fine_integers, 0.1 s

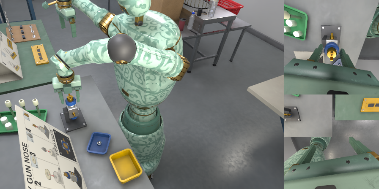R 298 -311 314, 0 1 -100, 0 -100 -1, 110. L 463 -15 137, 0 0 -100, -91 41 0, 56. Base. Camera 719 691 821, -53 -53 -66, -75 65 9
29821,-31086,31416,-31347,-3,45,11000,46275,-1501,13737,17095,-26338,36,5569,0,0,0

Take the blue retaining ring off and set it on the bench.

29842,-31065,31411,-31351,-4,51,11000,46233,-1492,13703,10925,-29486,43,5569,0,-1,0
